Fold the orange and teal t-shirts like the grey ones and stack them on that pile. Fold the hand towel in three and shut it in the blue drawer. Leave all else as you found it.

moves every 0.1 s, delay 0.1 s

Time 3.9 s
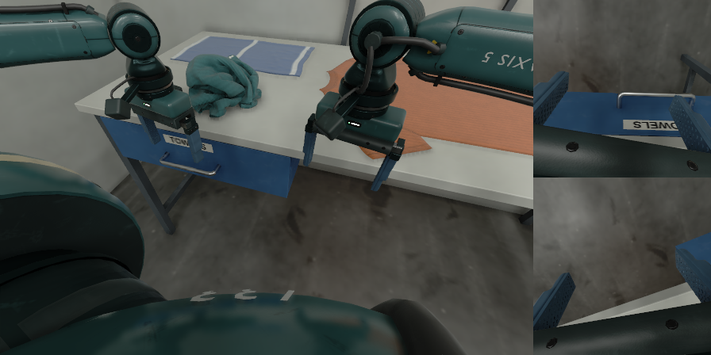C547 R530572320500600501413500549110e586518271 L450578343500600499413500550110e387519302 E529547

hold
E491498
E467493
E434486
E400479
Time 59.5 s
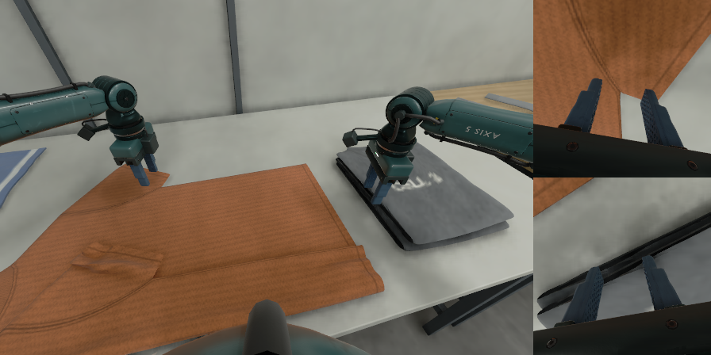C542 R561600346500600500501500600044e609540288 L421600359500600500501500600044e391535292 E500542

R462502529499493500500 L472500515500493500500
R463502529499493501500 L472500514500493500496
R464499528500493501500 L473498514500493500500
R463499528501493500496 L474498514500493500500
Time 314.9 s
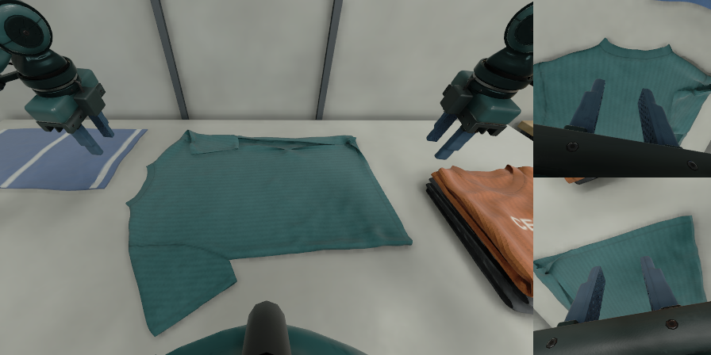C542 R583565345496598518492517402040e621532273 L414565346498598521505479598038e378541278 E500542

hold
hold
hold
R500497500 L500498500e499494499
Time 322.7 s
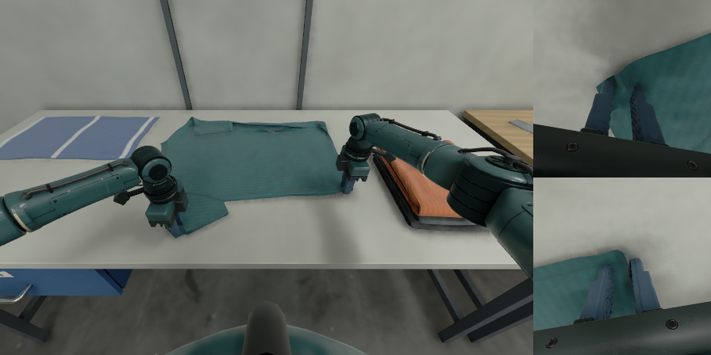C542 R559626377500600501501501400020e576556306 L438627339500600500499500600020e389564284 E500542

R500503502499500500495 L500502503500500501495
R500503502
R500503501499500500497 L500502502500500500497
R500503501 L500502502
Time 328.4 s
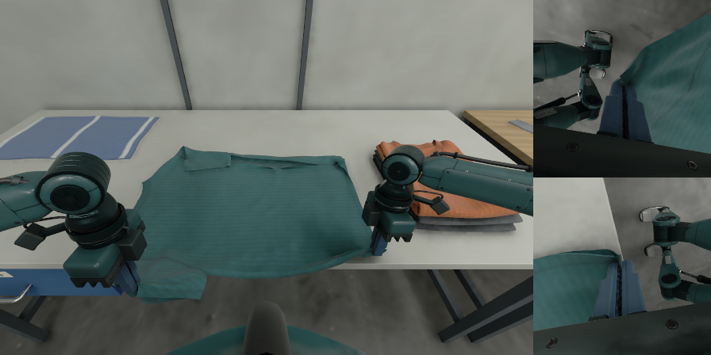C542 R560618319500597477501477403002e614551281 L438601292500598482500518598002e372554267 E500542

R500495505493500500500e492497510 L500480517495500501500
R500495505492500500500 L500482518495500501500
R500496506492500500500 L500484521495500500500e508490516
R500496506493500500500 L500485522495500500500e509485517
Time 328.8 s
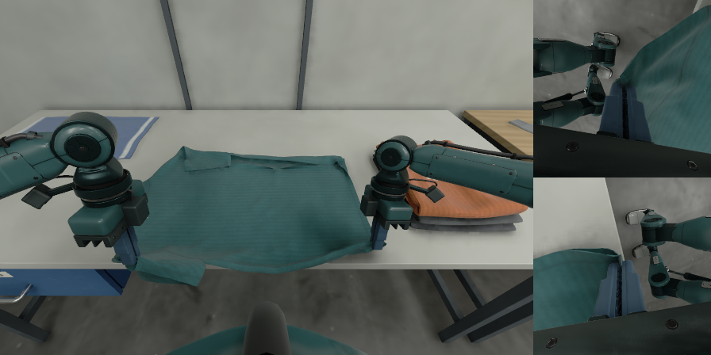C542 R560616321500594466500466406002e610550286 L438593300500597474500526597002e376552274 E500542

R500496506494500500500 L500485522495500501500e511484518
R500496507493500500500 L500488522495500501500e511486517
R500497507493500500500 L500490523495500500500e512487516
R500498507493500500500 L499491524495500500500e514486517
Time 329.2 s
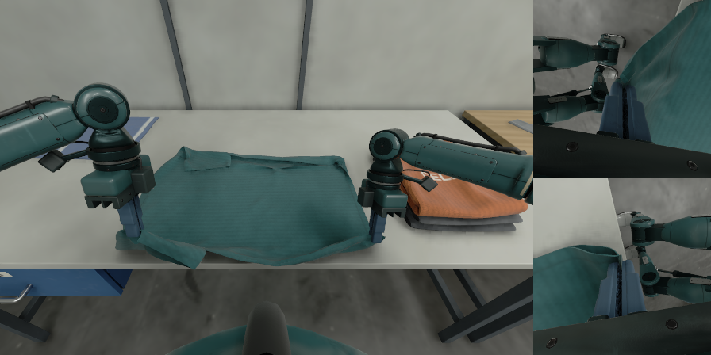C542 R560614324500590456500456410002e606550290 L438587310500594467500533594002e380546281 E500542

R500498507493500500500 L500492524495500500500e514485516
R500499507493500499500 L500495525495499501500e515485517
R500499508493500499500 L500497525495499501500e517487517
R500499508493499500500 L499497526495500500500e519488516
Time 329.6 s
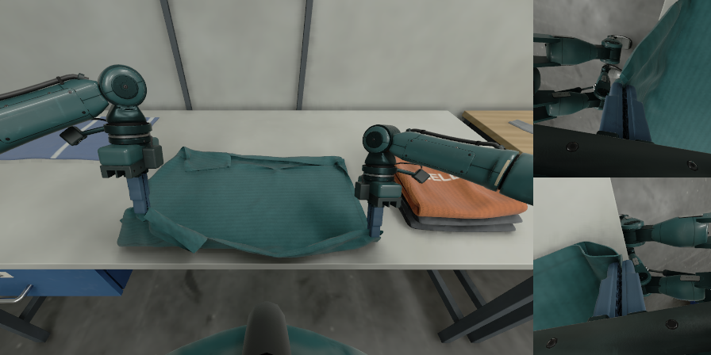C542 R560613327500585447500447415002e600550294 L438584321500591459499541591002e386539288 E500542

R500498507494500500500 L499496524496500500500e519487516
R500500503496500500500 L500499514497500500500e512491509
L500500505e505497504
R500500500
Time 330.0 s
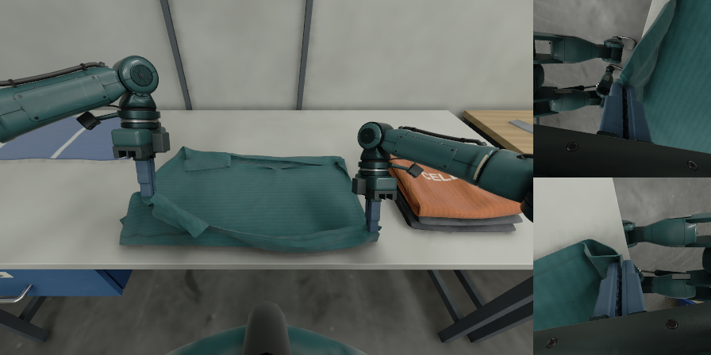C542 R560613329500581441500441419002e595552298 L438583328500589454500546589002e393535294 E500542

hold
hold
hold
hold
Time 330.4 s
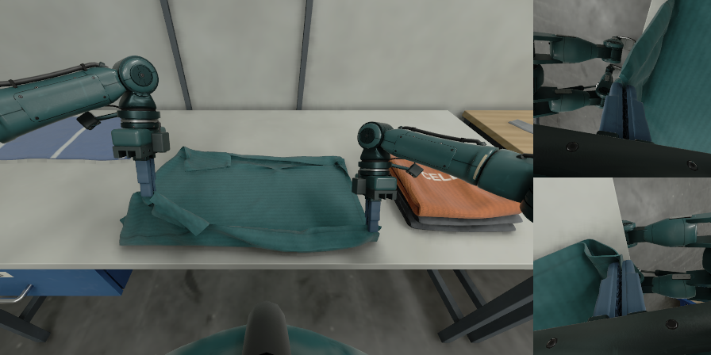C542 R560613329500581441500441419002e595552298 L438584329501589454500546589002e393536294 E500542

hold
R500501500
hold
hold
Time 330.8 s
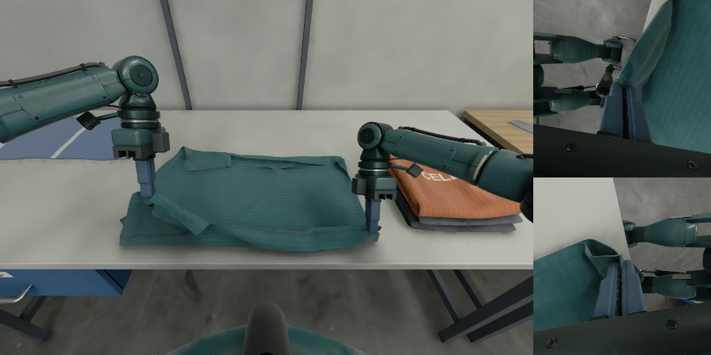C542 R560614329500581441500441419002e595552298 L438584329501589454500546589002e393536294 E500542

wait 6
R500500498 L500500499 B502500500
R500500496 L500500497 B503500500
R500500495 L500500496 B505500500
R500500494 L500500493 B506499500
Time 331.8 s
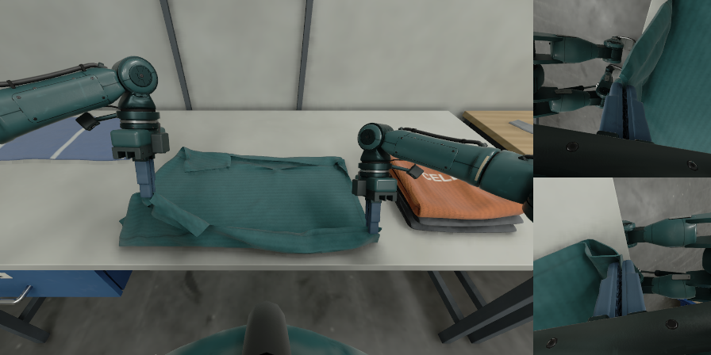C542 R560614328500581441500441419002e595552297 L438584328501589454500546589002e393536294 E500542

R499500492 L500500492 B508499500
R499500490 L499500491 B510499500
R499500489 L499500489 B512500500
R499500488 L499501487 B513499501
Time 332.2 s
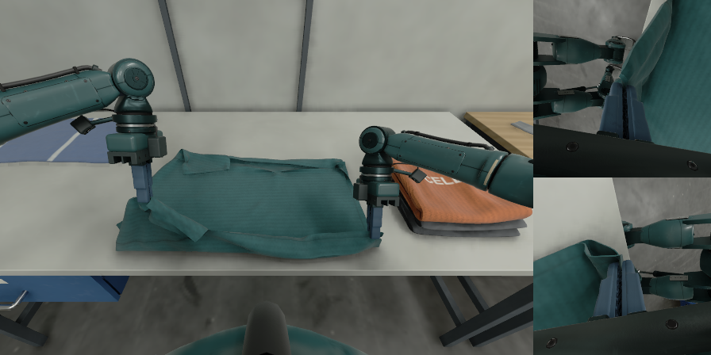C542 R559614325500581441500441419002e598552295 L438583324501589455500545589002e391536292 E500542

R499500486 L499500487 B513499501
R500500485 L499500486 B514499500
R500500484 L499500485 B515499500
R499500484 L499500485 B516499500
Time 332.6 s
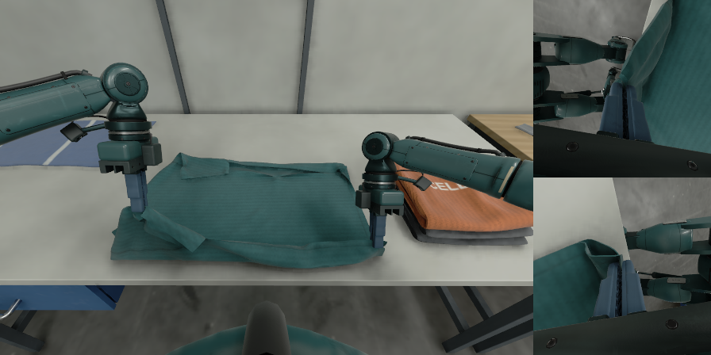C542 R559614319500581441500441419002e602552292 L437584318500589455499545589002e387536288 E500542

R499500484 L499500484 B517499500
R499499484 L499500484 B517499500
R499499484 L499500485 B516499501
R499500484 L499500485 B515499501
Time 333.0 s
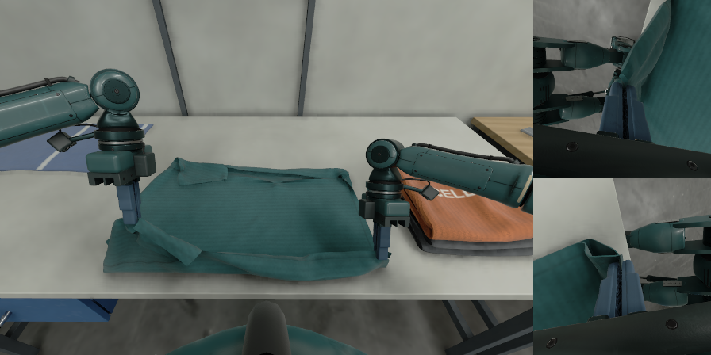C542 R558614312500581441500441419002e606553288 L437584311500589454499546589002e384537285 E500542

R500500484 L499500485 B515498500
R500500485 L499500486 B515498500
R500500487e504501496 L499500487e494497493 B514499500
R499500488e505497496 L499500488 B512500500
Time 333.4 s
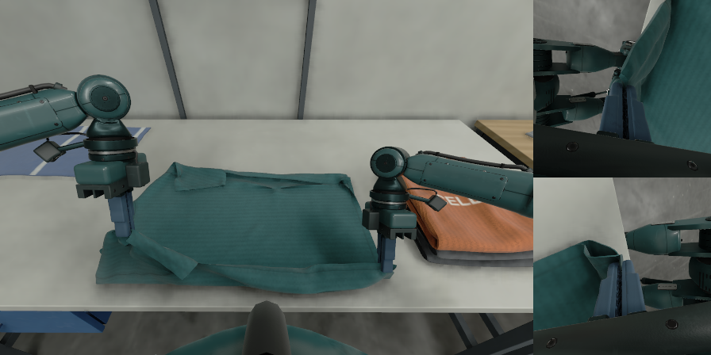C542 R558614305500581441500441419002e609553285 L437583305500589454499546589002e381537281 E500542

R499499489 L499500489500501500500 B511499500
R499499490 L499500490 B510499501
R500500492 L500500492 B508499501
R500500494 L499500494 B506500500
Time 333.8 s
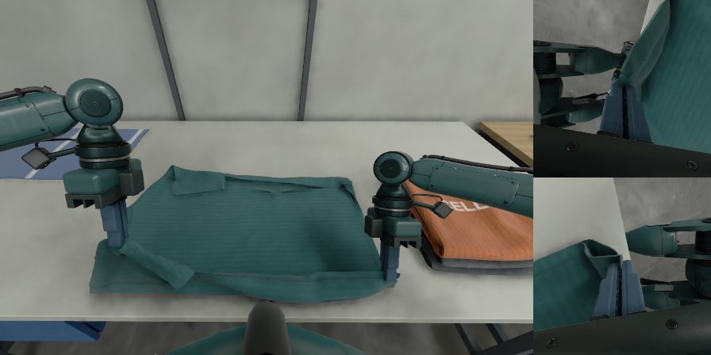C542 R558613300500581441501441419002e611551283 L436583300500589454500546589002e379536279 E500542

R500500495 L499499495 B505500500
R500500497 L500499497
L500500499
hold
